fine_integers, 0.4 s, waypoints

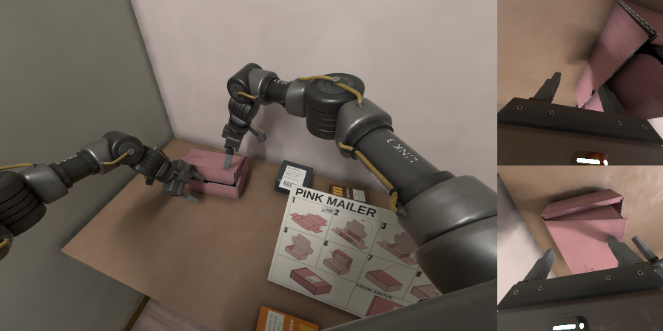R 684 -74 142, 9 23 -97, -91 41 1, 100. L 611 65 66, 6 -53 -85, 89 -36 29, 70. Base. Camera 130 -17 654, 68 -15 -72, -22 -98 0
68386,-7438,14232,-15872,24600,2196,10005,61132,6515,6624,22233,13789,-3217,7019,0,0,0

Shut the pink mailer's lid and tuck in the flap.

68191,-7395,13632,-15819,24546,2043,9999,61327,6471,6624,22065,12999,-2681,7044,0,-1,4
